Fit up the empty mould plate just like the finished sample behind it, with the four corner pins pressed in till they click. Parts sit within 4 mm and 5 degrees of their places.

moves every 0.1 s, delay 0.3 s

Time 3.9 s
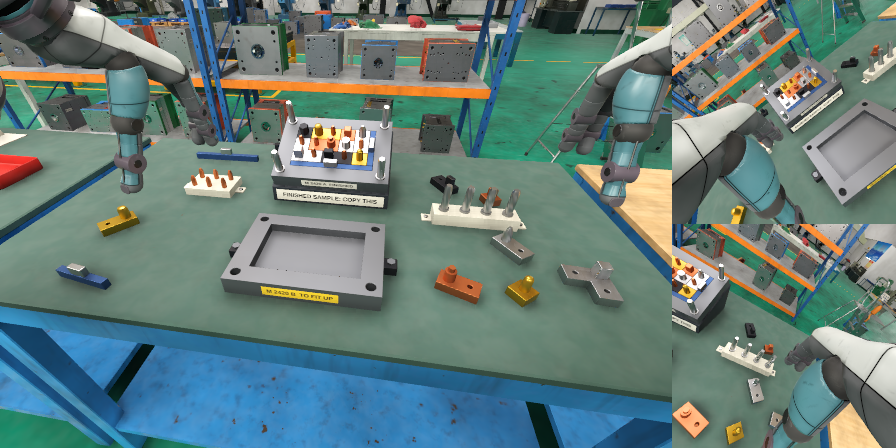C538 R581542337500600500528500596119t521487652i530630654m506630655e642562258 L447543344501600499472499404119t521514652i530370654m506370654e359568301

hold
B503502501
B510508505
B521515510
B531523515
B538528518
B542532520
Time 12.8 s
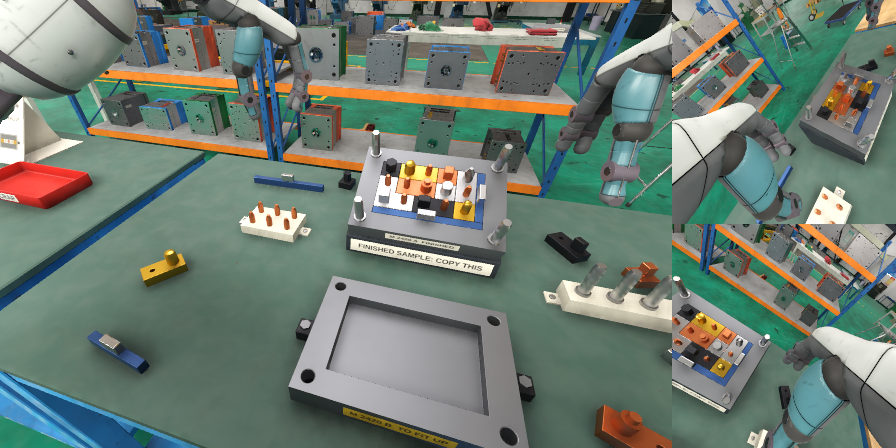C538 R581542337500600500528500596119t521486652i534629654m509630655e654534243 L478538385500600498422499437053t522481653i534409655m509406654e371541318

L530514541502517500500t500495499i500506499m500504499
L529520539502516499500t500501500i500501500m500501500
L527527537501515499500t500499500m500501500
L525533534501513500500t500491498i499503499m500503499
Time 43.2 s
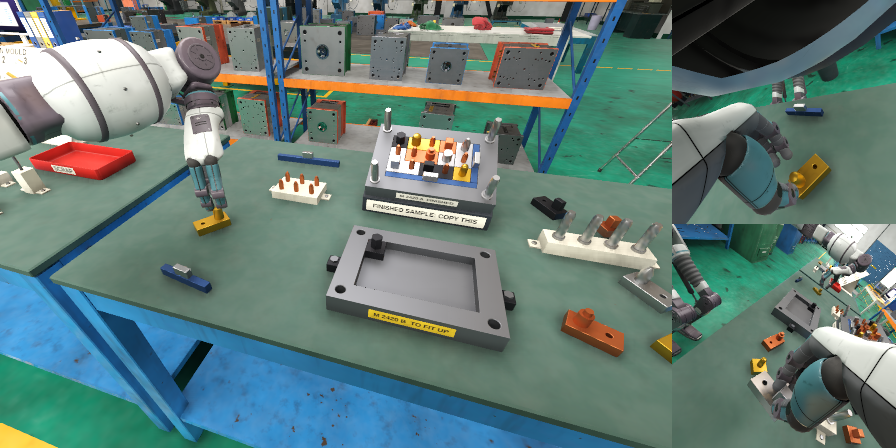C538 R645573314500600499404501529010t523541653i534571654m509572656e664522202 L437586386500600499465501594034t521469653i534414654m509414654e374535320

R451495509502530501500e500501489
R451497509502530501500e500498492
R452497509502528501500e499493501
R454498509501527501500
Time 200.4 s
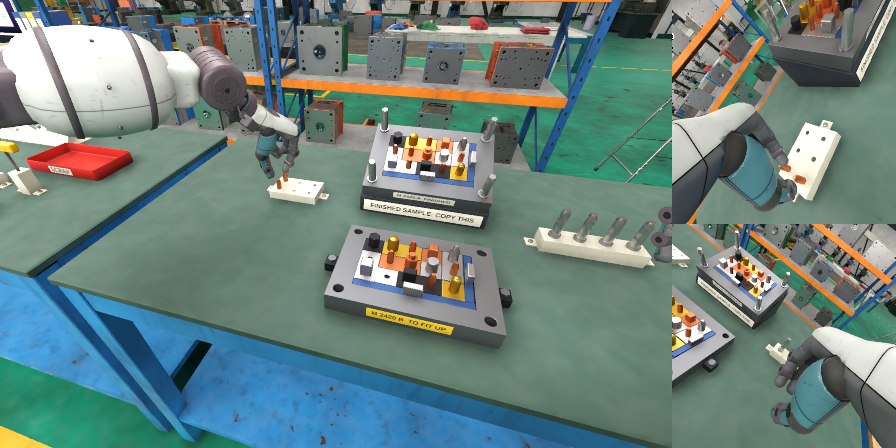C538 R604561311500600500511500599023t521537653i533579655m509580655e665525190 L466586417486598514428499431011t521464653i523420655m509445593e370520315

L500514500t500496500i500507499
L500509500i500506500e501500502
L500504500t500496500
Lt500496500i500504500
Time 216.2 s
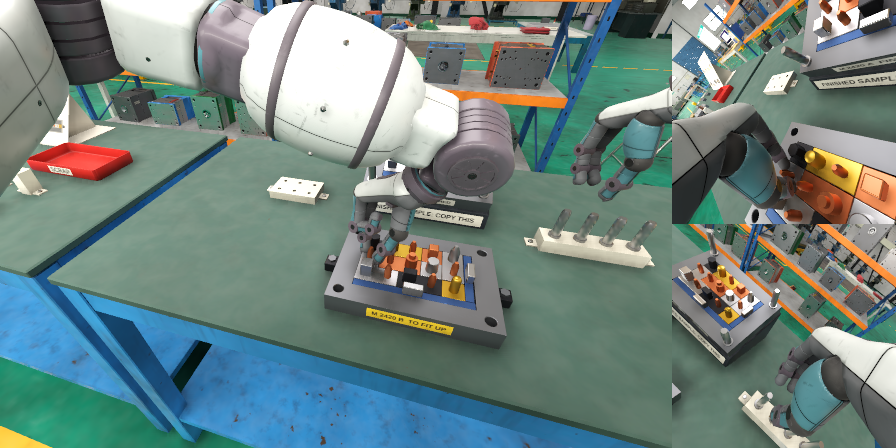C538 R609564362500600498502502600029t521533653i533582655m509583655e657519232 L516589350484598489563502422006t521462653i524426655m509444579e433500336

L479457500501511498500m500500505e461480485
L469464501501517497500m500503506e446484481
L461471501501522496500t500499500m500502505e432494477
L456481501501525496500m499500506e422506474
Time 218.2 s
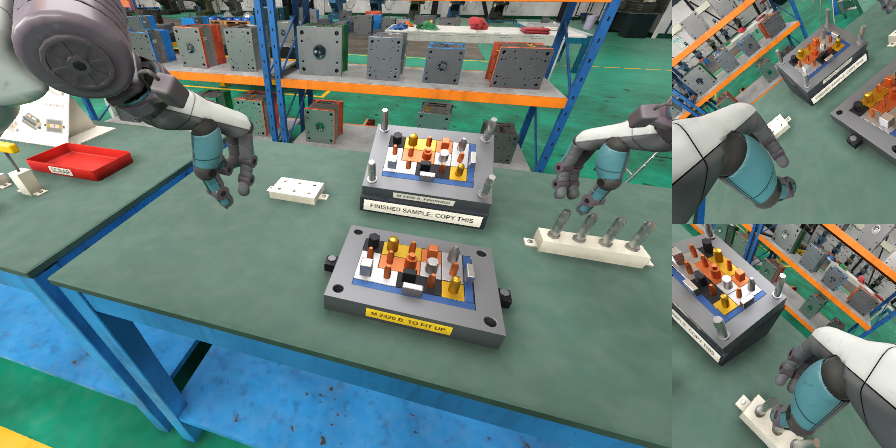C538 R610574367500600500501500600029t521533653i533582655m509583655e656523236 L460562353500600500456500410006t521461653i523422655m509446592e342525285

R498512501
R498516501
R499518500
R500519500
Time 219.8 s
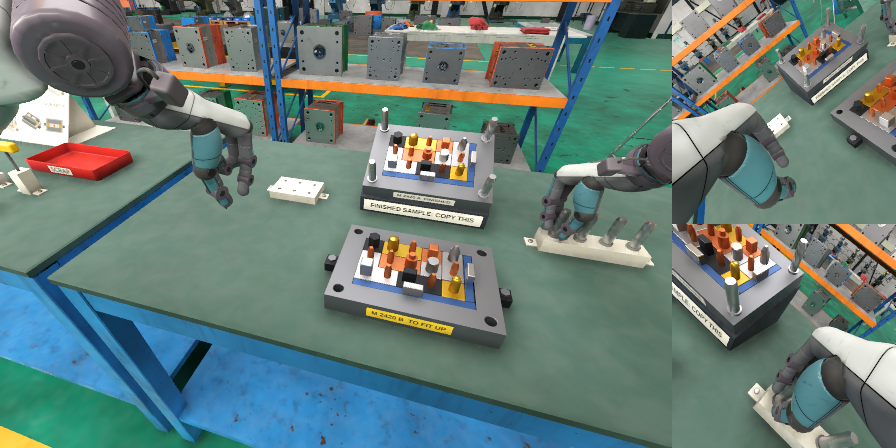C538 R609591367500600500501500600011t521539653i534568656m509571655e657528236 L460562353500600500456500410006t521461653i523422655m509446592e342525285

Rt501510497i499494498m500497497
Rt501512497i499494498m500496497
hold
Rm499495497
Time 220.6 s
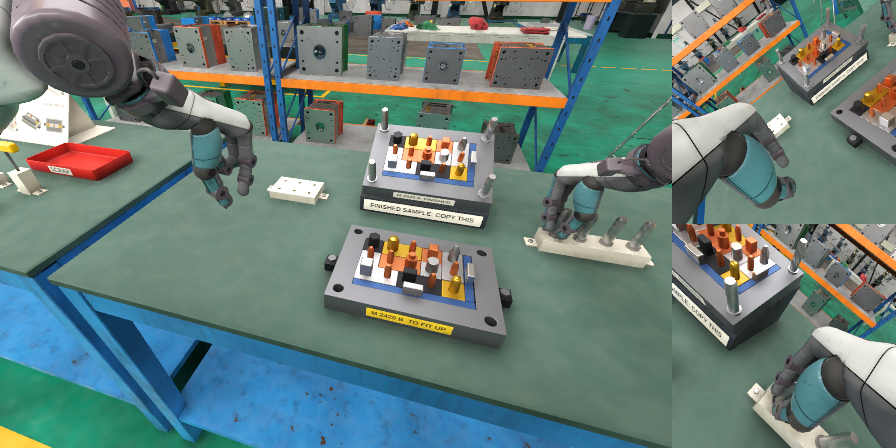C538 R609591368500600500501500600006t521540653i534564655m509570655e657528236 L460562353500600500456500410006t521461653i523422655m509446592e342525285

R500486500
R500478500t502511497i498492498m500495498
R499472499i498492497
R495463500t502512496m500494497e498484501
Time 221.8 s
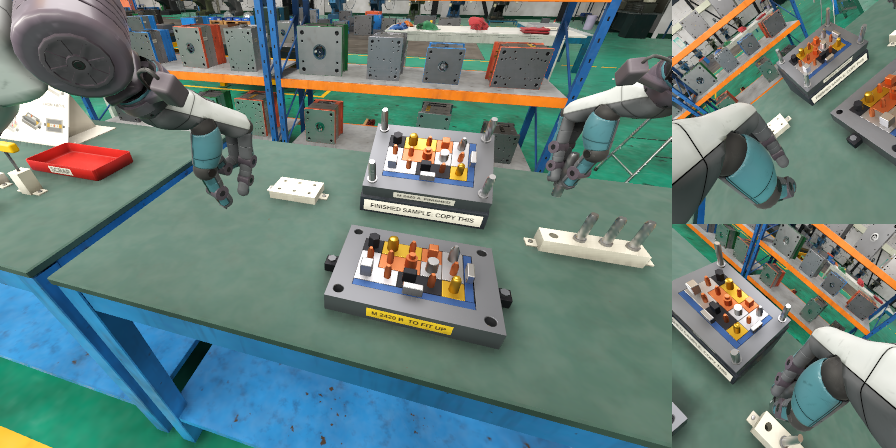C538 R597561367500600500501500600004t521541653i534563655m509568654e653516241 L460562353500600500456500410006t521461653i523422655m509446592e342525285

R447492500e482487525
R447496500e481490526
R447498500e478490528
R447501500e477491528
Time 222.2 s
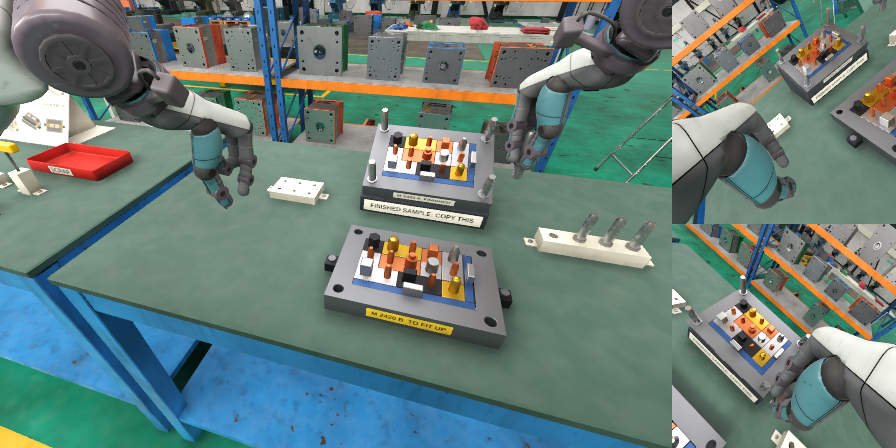C538 R575553367500600500501500600004t521541653i534563655m509568654e647509250 L460562353500600500456500410006t521461653i523422655m509446592e342525285

R446503500e475493529
R447507501e473493529
R448511500e473495528
R450515500e474499527
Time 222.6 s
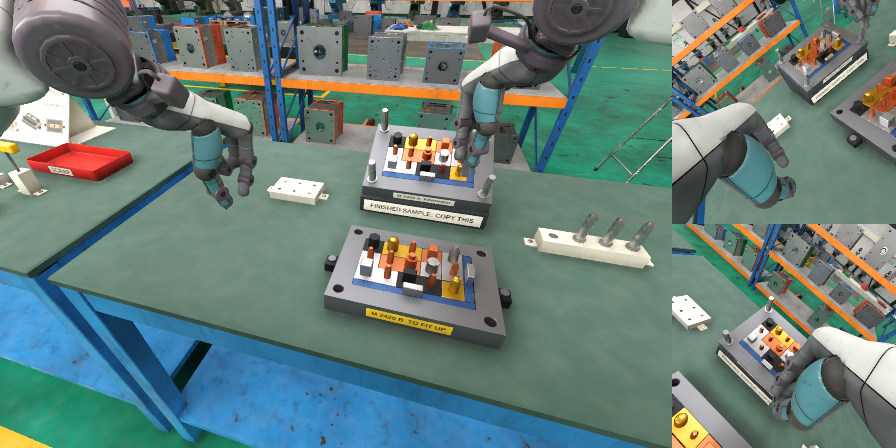C538 R552553367500600499502501600004t521541653i534563655m509568654e637505262 L460562353499600500456499410006t521461653i523422655m509446592e342525285

R452521500t503514496m499495498e473502527
R457529500e474507526
R463536500e478512523
R473540500e484518519
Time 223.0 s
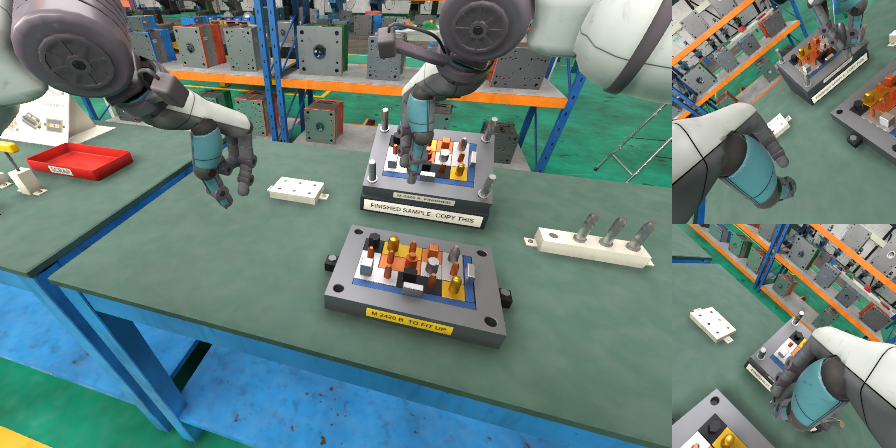C538 R530557367500600499501501600004t521541653i534563655m509568654e626503275 L460562353499600500456500410006t521461653i523422655m509446592e342525285

R483540500e490520514
R492534500e496517508
R497525499e498513505
R499513499t503513496i497491496
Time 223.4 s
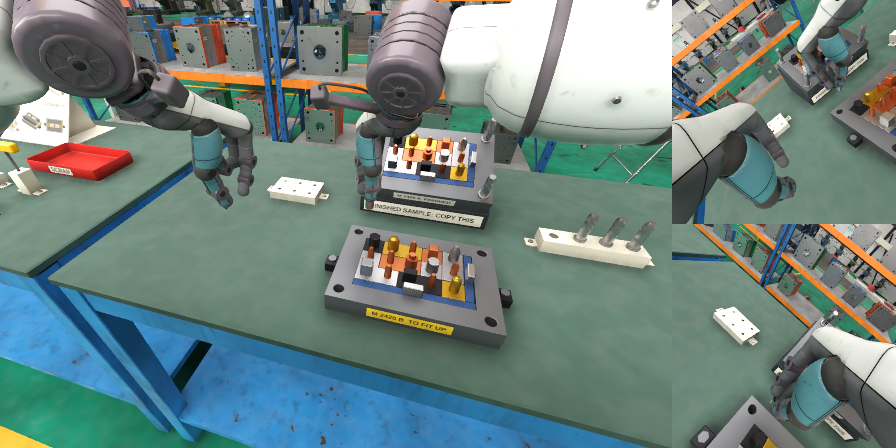C538 R514572367500600499501501600003t521542653i534563655m509568654e616507285 L460562353500600500456500410006t521461653i523422655m509446592e343525285

hold
R500501499500499500500
hold
hold
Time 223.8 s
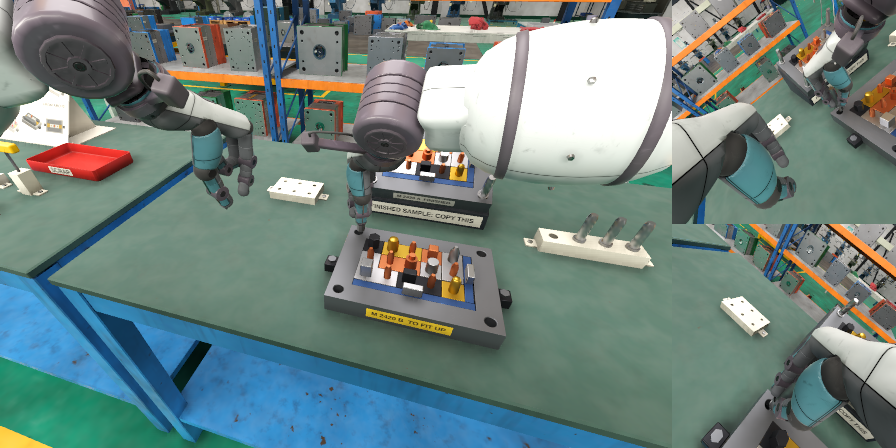C538 R511583367500600499501501600003t521542653i534563655m509568654e614513288 L460562353500600500456500410006t521461653i523422655m509446592e342525285

R500500501501501501500
R499501501502501501500
R499502500502500501500
R499502500502500501500
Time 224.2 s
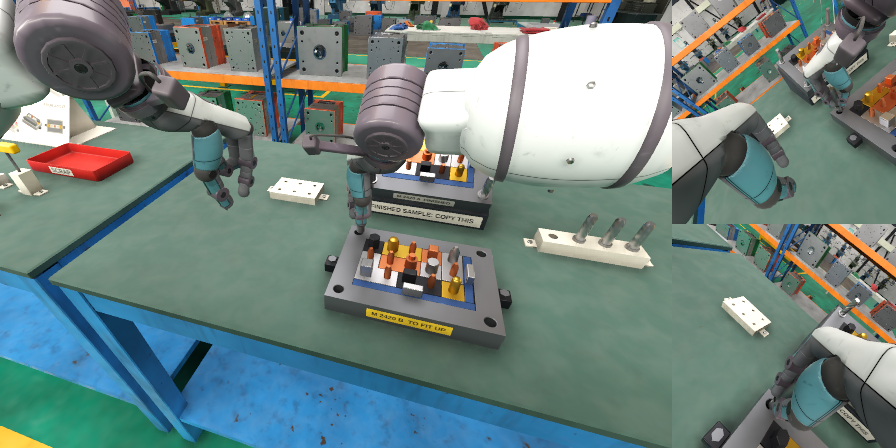C538 R512584367500600499501501600003t521542653i534563654m509568654e614514288 L460563353500600500456500410006t521461653i523422655m509446592e342525285

R500502501
R500503500
R500504500
R500505500
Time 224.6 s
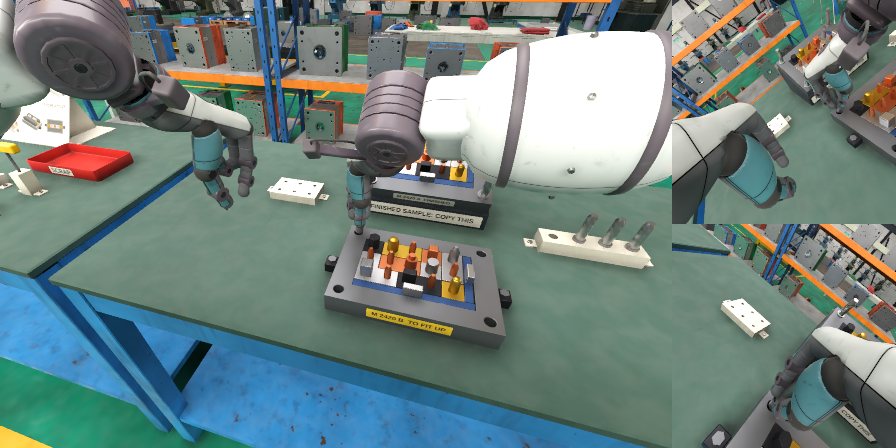C538 R511584368498600502501498600003t521542653i534563654m509568654e615515287 L460563353500600500456500410006t521461653i523422655m509446592e342525285

R500508500m500496498
R500511500
R500512500e500504501
R500512500e500504501
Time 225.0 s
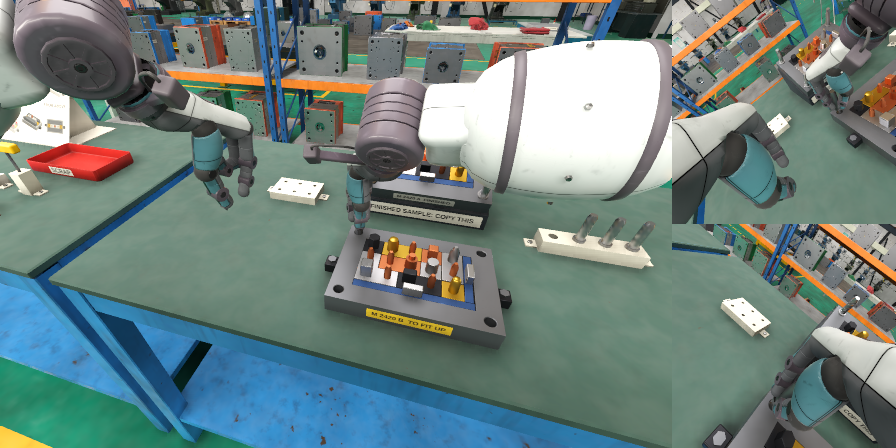C538 R511586368498600502501498600003t521542653i534563654m509568654e615516288 L460563353500600500456500410006t521461653i523422655m509446592e342525285

R500511500500500500500e500505501
R500513500e500505501
R500515500
R500516500t502513496i498494498m500494498
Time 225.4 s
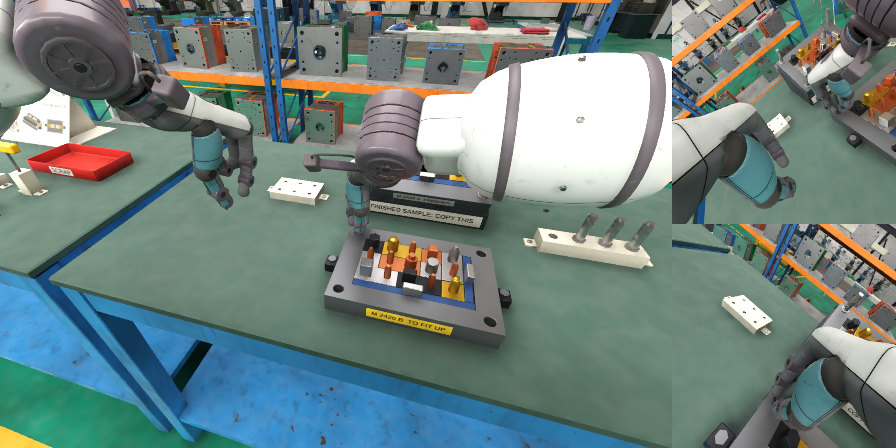C538 R511589368498600503502497600003t521542653i534563654m509568654e615517288 L460562353500600500456500410006t521461653i523422655m509446592e342525286

R501514500
hold
hold
R500509500
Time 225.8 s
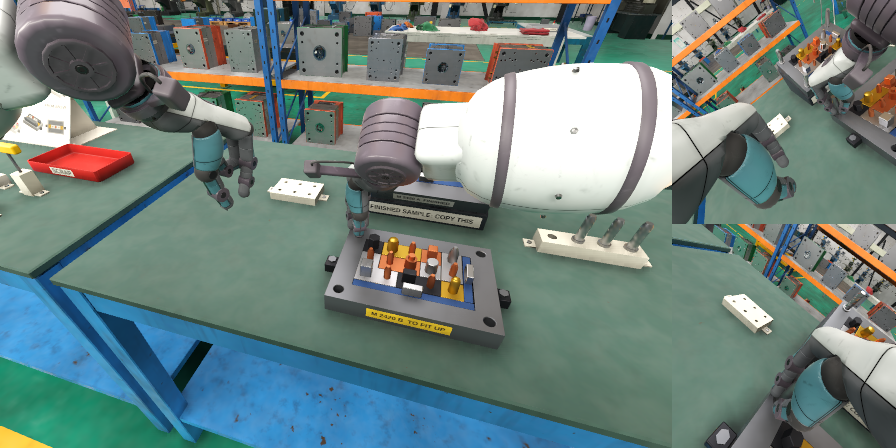C538 R511591368498600504502496600003t521541653i534562654m509568653e615519289 L460563353500600500456500410006t521461653i523422655m509446592e342525286

R500504500
R500499500
R501495500
R500494500
R500495500
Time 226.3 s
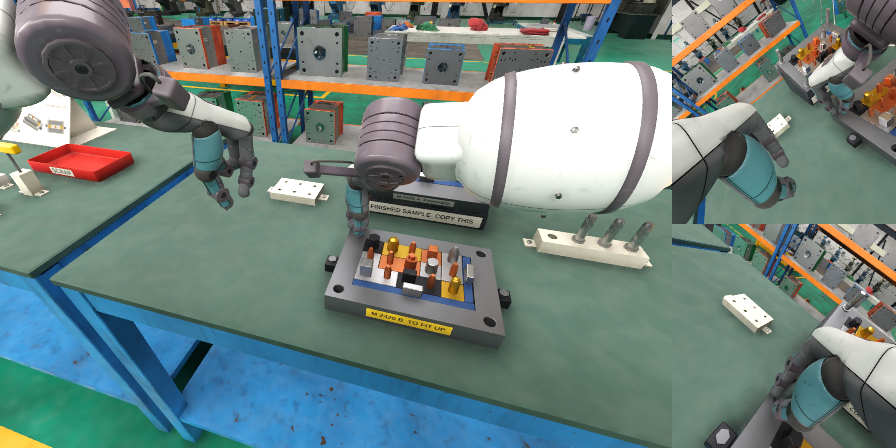C538 R511590368498600503502497600003t521541653i533563655m509568653e615519289 L460563353500600500456500410006t521461653i523422655m509446592e342525286

hold
hold
Rt501510498i499495498m499495498
R500495500t500503499i500498499m500498499
Rt500499500i500501500m500501500
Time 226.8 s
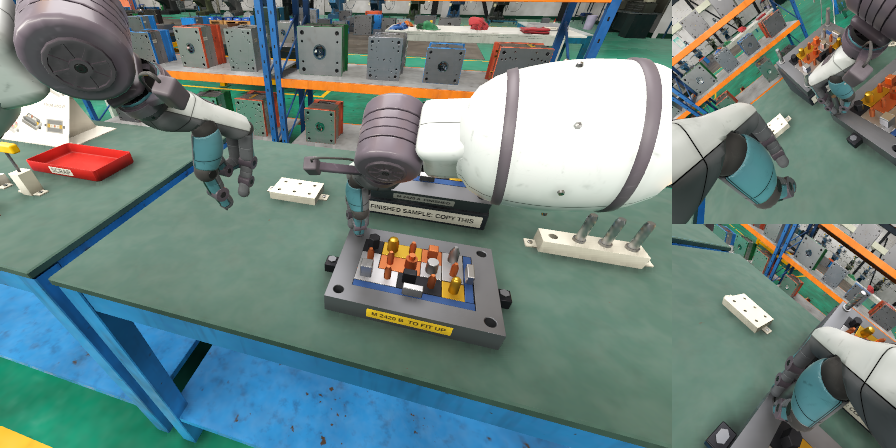C538 R511590368498600503502497600004t521541653i534563655m509568654e615518288 L460563353500600500456500410006t521461653i523422655m509446592e342525285

hold
Ri499501500m500501500
Rt500500499i500501500m500501500
Rt500497500i500503500m500503500
R500499500t500493500i501510500m500509499
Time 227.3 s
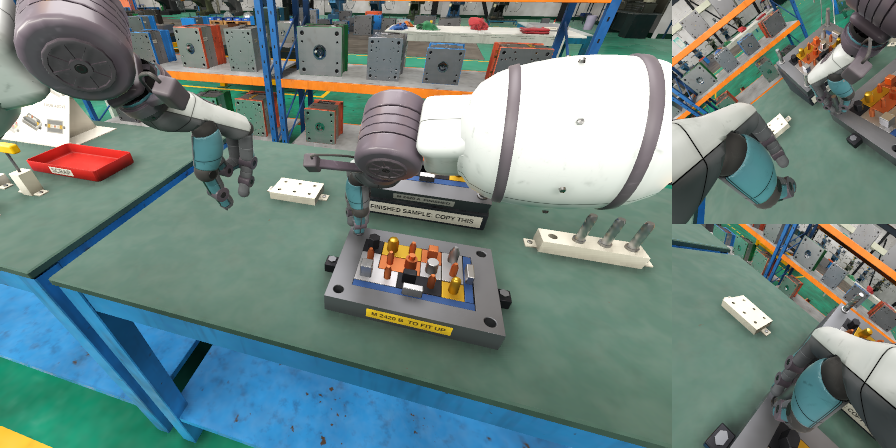C538 R511589368498600503502497600007t521539653i534564655m509570655e615518288 L460563353500600500456500410006t521461653i523422655m509446592e342525285

R500491500t500492500i499512498m500511499
R500482499t500495500i499514499m500507499e500488498
R500474499t501500500i500508500m500502500e500483496
R501470500t500499500i500506501m500502500e499482496
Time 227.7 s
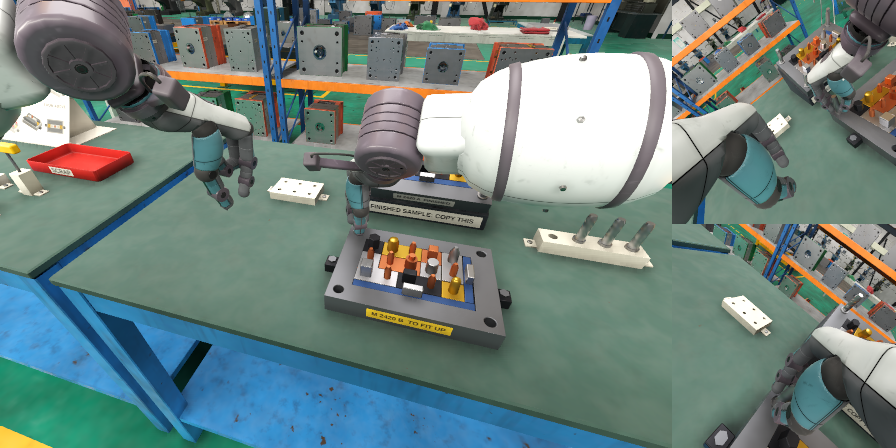C538 R511588368498600503502497600017t521535653i534570655m509575654e615518288 L460563353500600500456500410006t521461653i523422655m509446592e342525285

R504465500m500503501e502480493
R510462499t500500501
R523465499t500501500
R538471499t500502500
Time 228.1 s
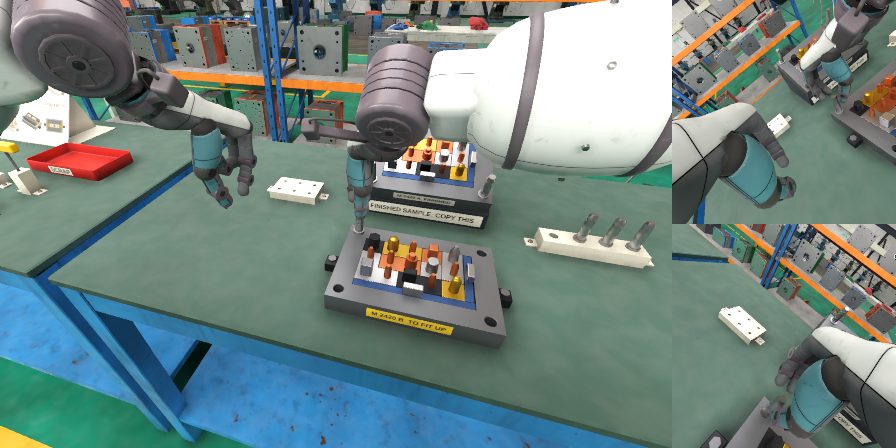C538 R511576368498600503502497600029t521532653i534581654m509581654e615511286 L460562353500600500456500410006t521461653i523422655m509446592e342525285

R547482499e529494472
R551490498499500500500
R552494498
R552498499499500499500e529508471
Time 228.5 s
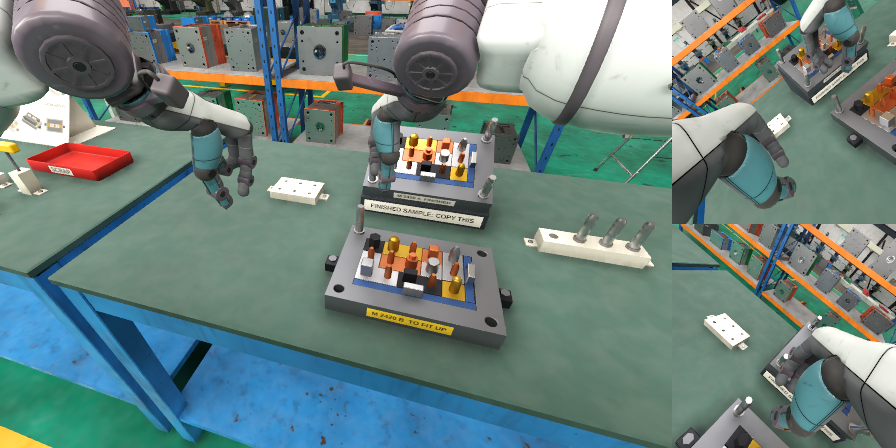C538 R523562367498600503501497600030t521533653i533582654m509583655e622506280 L460562353500600500456500410006t521461653i523422655m509446592e343525285

R552500499e526506471
R552500499e524506471
R552500498499500500500e523508471
R552500498e521509472
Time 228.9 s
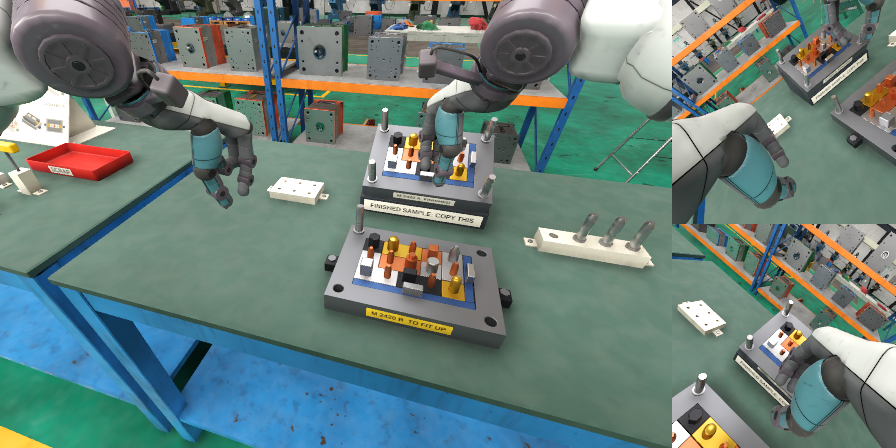C538 R545560367499600502501498600029t521533653i533582654m509583655e635507267 L460562353500600500456500410006t521461653i523422655m509446592e342525285

R552500498e519507472
R552500498
R552500498499500499500
R552501498e514509476
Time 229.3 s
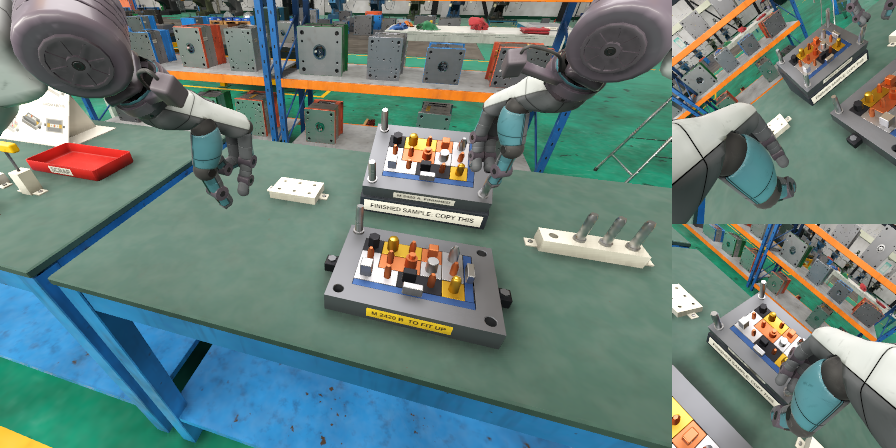C538 R568560366499600501501499600029t521533653i533582654m509583655e645510254 L460562353500600500456500410006t521461653i523422655m509446592e342525285

R552501499e512506477
R551504499e511507478
R551508498e510509480
R549513498e509511482
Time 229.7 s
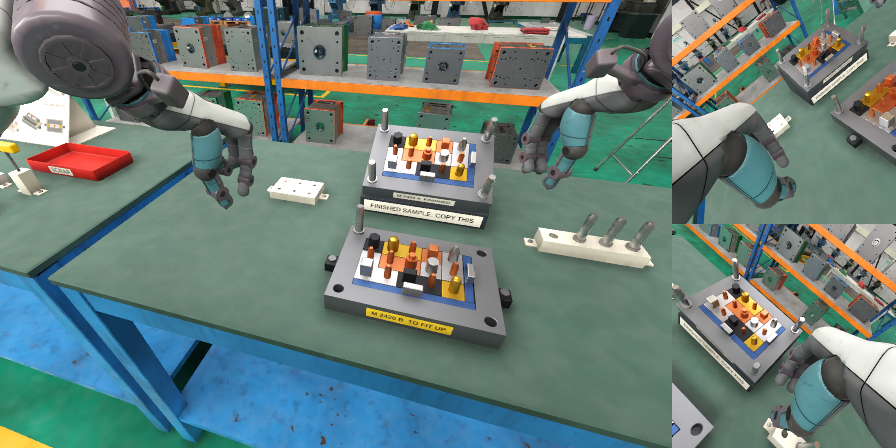C538 R590560365499600500501500600029t521533653i533582654m509583655e652514242 L460562353500600500456500410006t521461653i523422655m509446592e342525285

R543521498499500499500e508512484
R534528499e506512488
R521525500
R509521500
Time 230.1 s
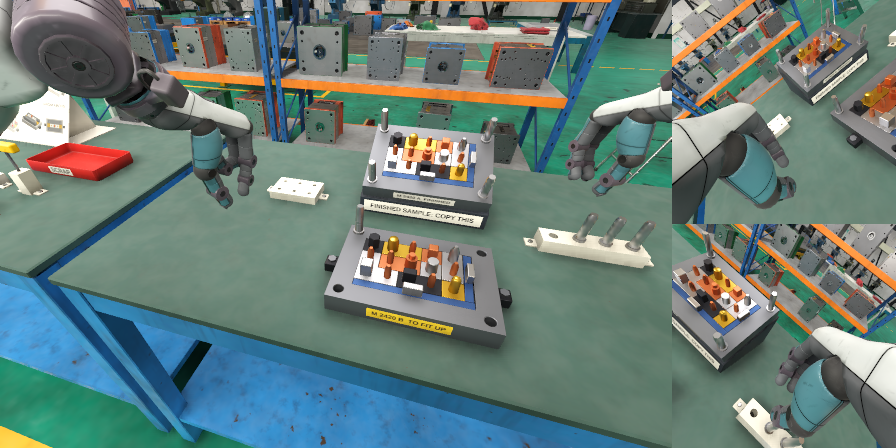C538 R612564365499600500501500600029t521533653i533582654m509583655e657518233 L460562353500600500456500410006t521461653i523422655m509446592e342525285

R502510500
hold
R499500500
hold
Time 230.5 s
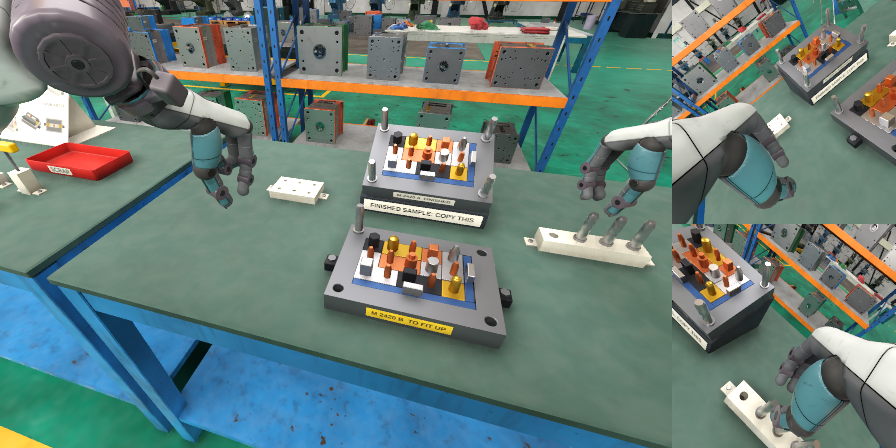C538 R620574364500600499501501600029t521533653i533582654m509583655e658522230 L460562353500600500456500410006t521461653i523422655m509446592e342525285

hold
hold
R500506500500501500500
R501512500
R501517500
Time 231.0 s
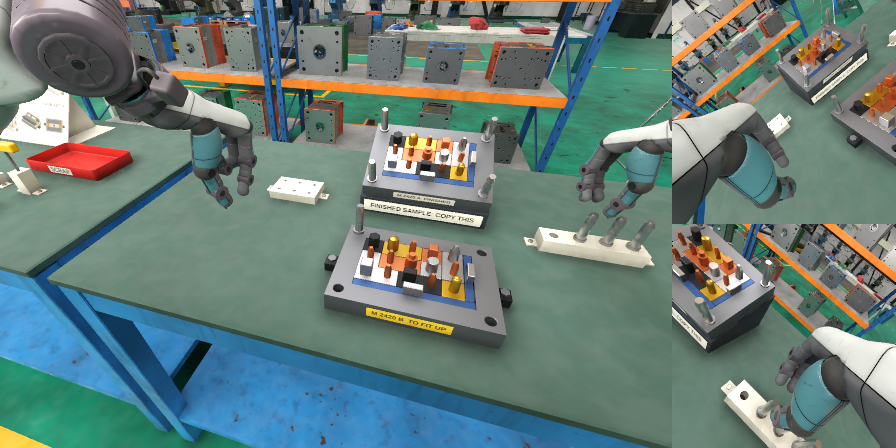C538 R620574364500600499501501600029t521533653i533582654m509583655e658522230 L460562353500600500456500410006t521461653i523422655m509446592e342525285

R501518500
R500518500
R500519500t500501500i500499500m500498500
R500518500t500504500i500496500m500494500e500504501
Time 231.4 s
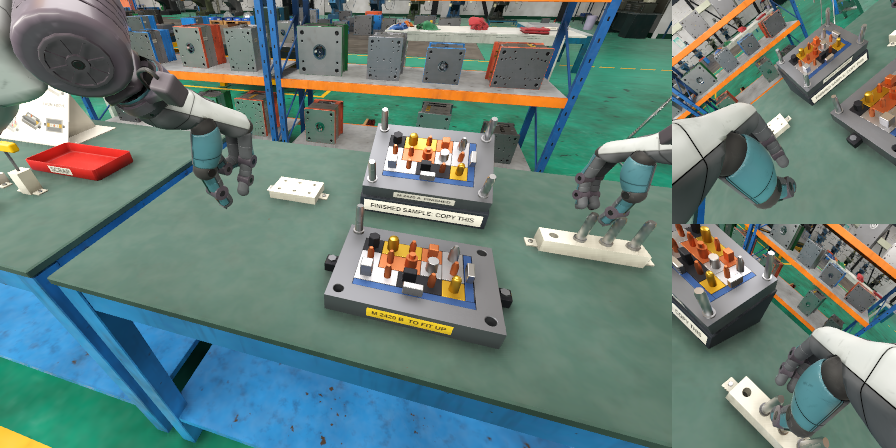C538 R620580364500600499502501600029t521533653i533582654m509583655e659524230 L460562353500600500456500410006t521461653i523422655m509446592e342525285

R500517500e500502500
R500514500t500504500i500496500m500494500
R500511500t500504500i500496500m500494500
R500506500i500496500m500494500
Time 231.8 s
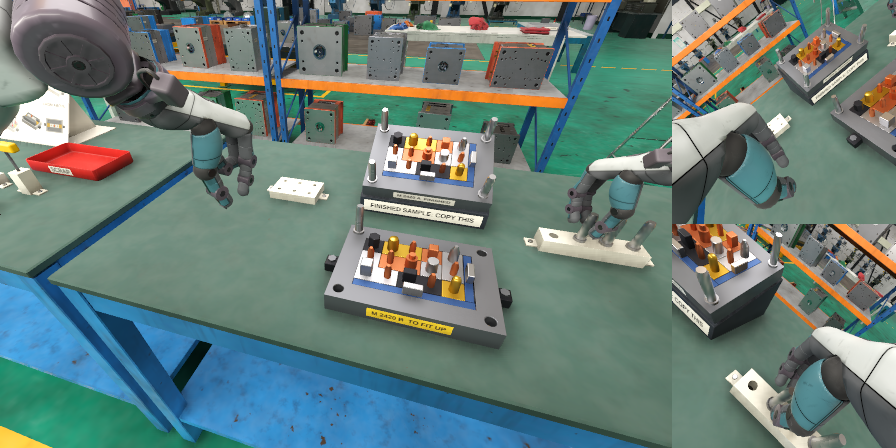C538 R620588364500600499502501600024t521535653i533580654m509580655e659527230 L460562353500600500456500410006t521461653i523422655m509446592e342525285

Rt500504500i500496500m500494499
Rt500499500i500495500m500494500
Ri500495500m500495500
Ri500495500m499500500
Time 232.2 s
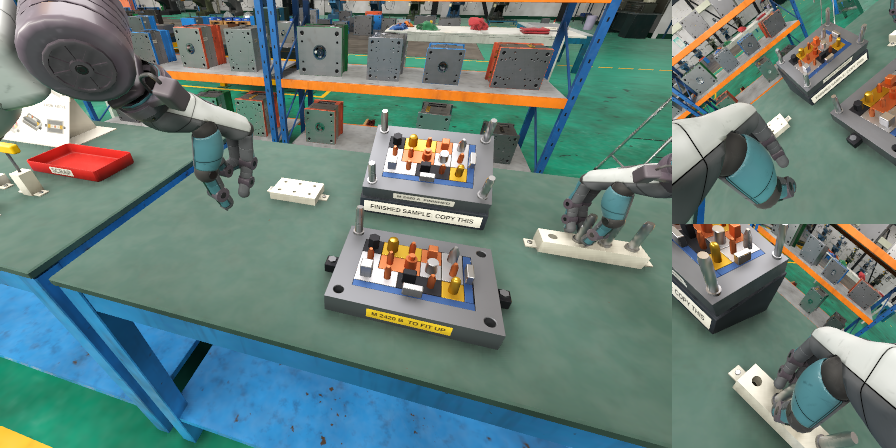C538 R620592365500600499502501600015t521539653i533576654m509572655e659529231 L460563353500600500456500410006t521461653i523422655m509446592e342525285

R500500500500500501500i500495500m500501499
Ri500495500
R500500500t500501500i500497500m500499500
Rt500506499i500498499m500497499
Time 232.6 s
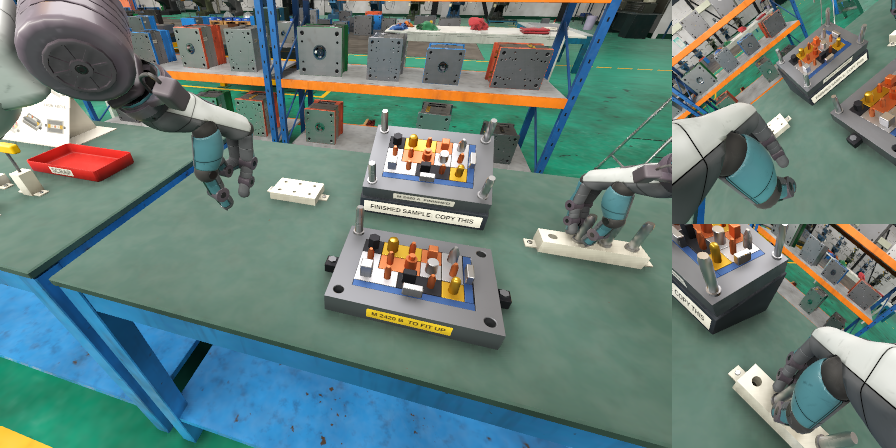C538 R620592365500600500502500600011t521538653i533570655m509569655e659529231 L460563353500600500456500410006t521461653i523422655m509446592e342525285

Rt501509498i499498498m499496498
Rt501507499m500497499
Rt501507499i499496499m500497500
Rt501507498m500497499
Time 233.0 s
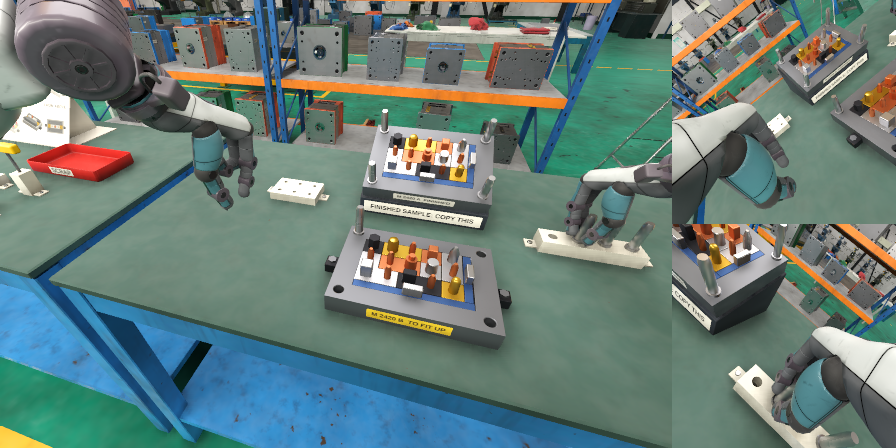C538 R620592365499600500502500600008t521539653i534567655m509568654e659529230 L460563353500600500456500410006t521461653i523422655m509446592e342525285

R500499500t501509497i499494498m500496498
R500493500t501509498
R500486500i499493498m500495499
R499479499t501510497m499495498
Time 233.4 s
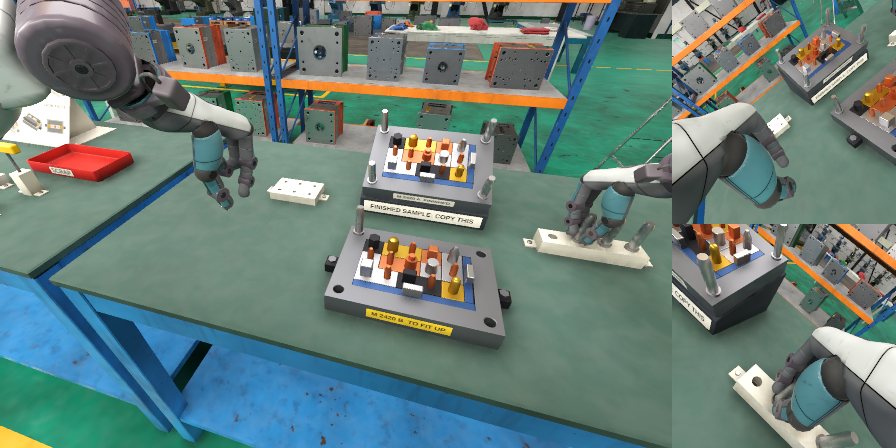C538 R620592365499600500502500600006t521541653i534568655m509567654e659529230 L460563353500600500456500410006t521461653i523422655m509446592e342525285

R495475498t501510497i499494498m499495498
R483469496e499486500
R470468492
R459474489t502511497i498493497m500495498
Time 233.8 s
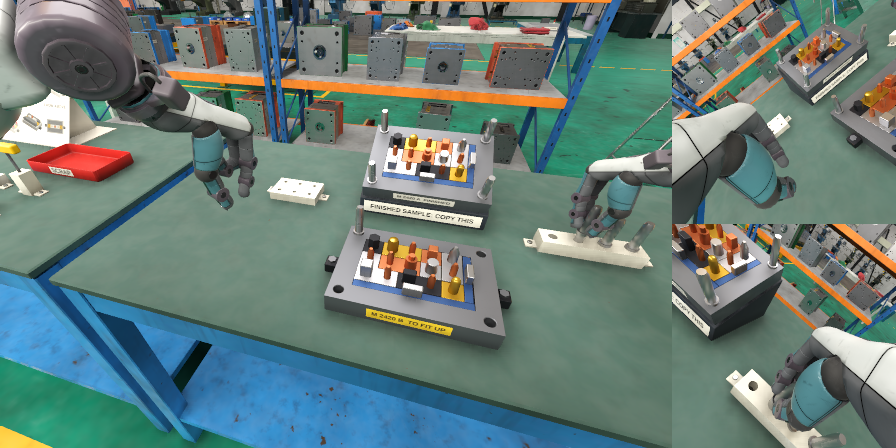C538 R619586364499600500502500600005t521541653i534567655m509566654e659528230 L460563353500600500456500410006t521461653i523422655m509446592e342525285

R452483487t502513497i498492497
R449492486t502513496e495491510
R448497486e494491513
R448498486m499494497e493492515
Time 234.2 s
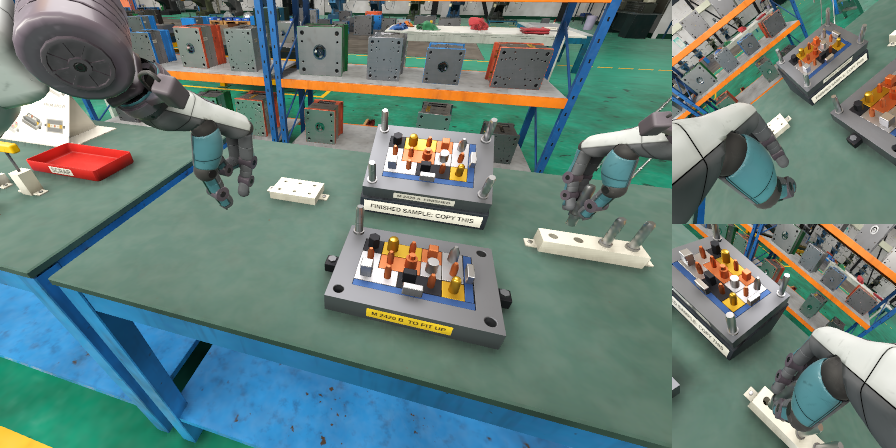C538 R606574361499600500502500600004t521542653i534567654m509566654e658523231 L460562353500600500456500410006t521461653i523422655m509446592e342525285

R448498486e491490518
R447500486
R447500486
R448500486e486491525
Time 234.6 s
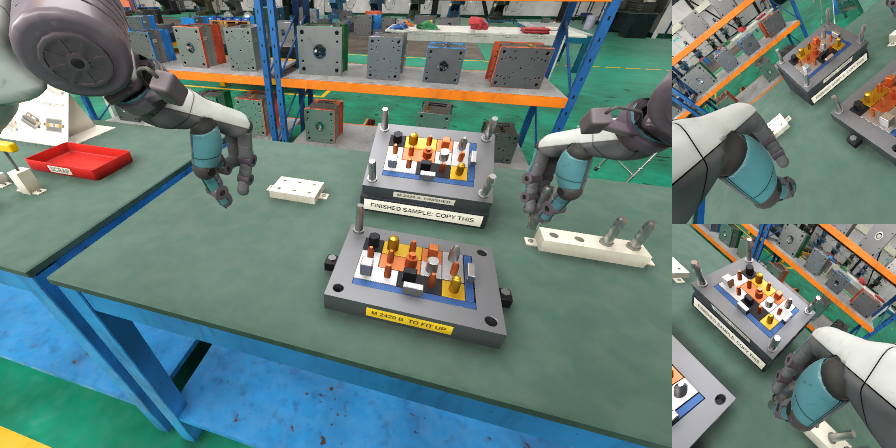C538 R583572354500600500502500600004t521542653i534567655m509565654e656519236 L460562353500600500456500410006t521461653i523422655m509446592e342525285

R448499486e484488526
R448499486
R447500485
R447500486e477489532
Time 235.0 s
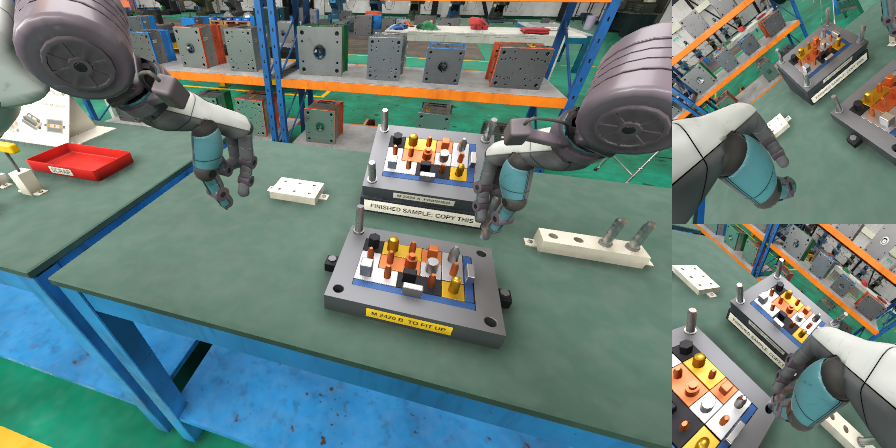C538 R561572348500600500502500600003t521542653i534567655m509565654e651516245 L460562353499600500456499410006t521461653i523422655m509446592e342525285

R448500486
R448499486
R448501485e467491535
R448503486e465491535
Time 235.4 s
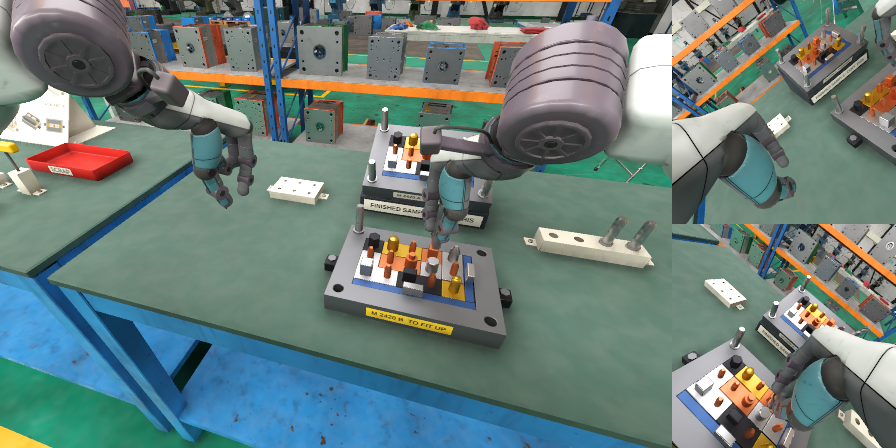C538 R538572342500600500502500600003t521542653i534567655m509565654e642511259 L460562353499600500456499410006t521461653i523422655m509446592e342525285

R448506486500499500500e462493535
R453513487e464498532
R461520489e468504528
R475522493
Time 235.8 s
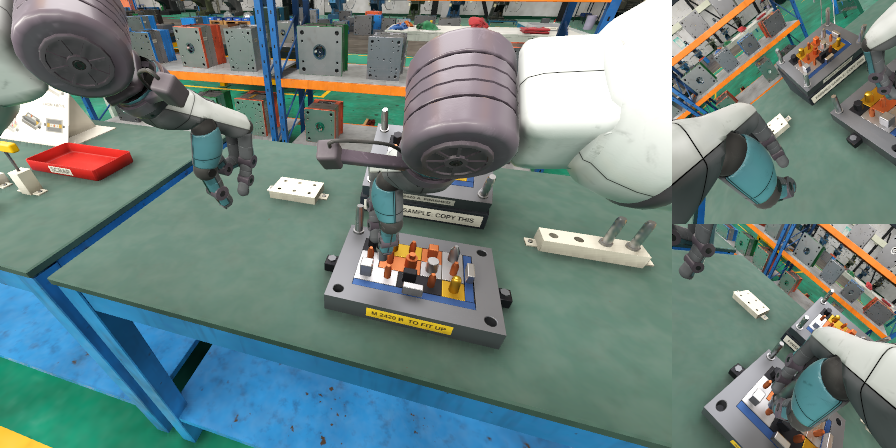C538 R516573335500600499502501600003t521542653i534567655m509565654e629507274 L460562353499600500456499410006t521461653i523422655m509446592e342525285

R488519497
R497511499
hold
Ri497491497m500496498
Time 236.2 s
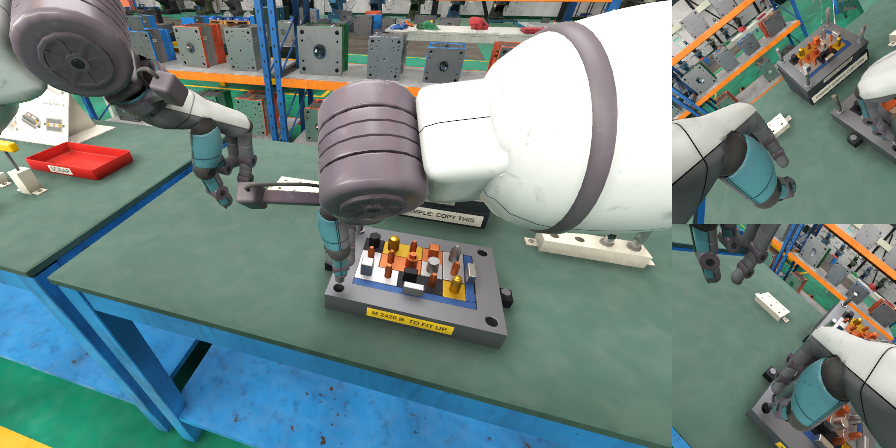C538 R501581331500600499501501600003t521542653i534567655m509565654e615508285 L460562353500600500456500410006t521461653i523422655m509446592e343525285

hold
R500500500
R501501499
R501502499501500499500
